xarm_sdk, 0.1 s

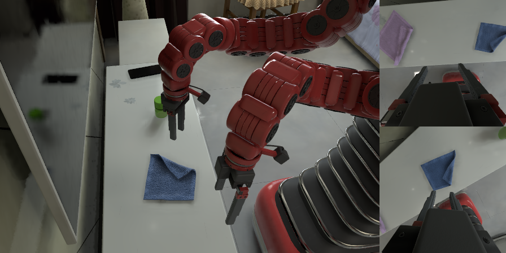R 586 -116 233, 0 0 -100, -62 -78 0, 35. L 522 188 292, 14 1 -99, 3 -100 0, 80. Camera 677 596 914, -13 -72 -68, -99 17 1
right.set_servo_cartesian([585.6, -115.9, 232.6, 179.8, 0.0, -38.5])
right.set_gripper_position(371)
left.set_servo_cartesian([521.9, 187.8, 292.1, -179.8, -8.0, 1.5])
left.set_gripper_position(850)

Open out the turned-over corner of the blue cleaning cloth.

right.set_servo_cartesian([585.3, -115.8, 219.2, 179.8, 0.0, -38.5])
left.set_servo_cartesian([521.6, 187.9, 278.8, -179.8, -8.0, 1.5])
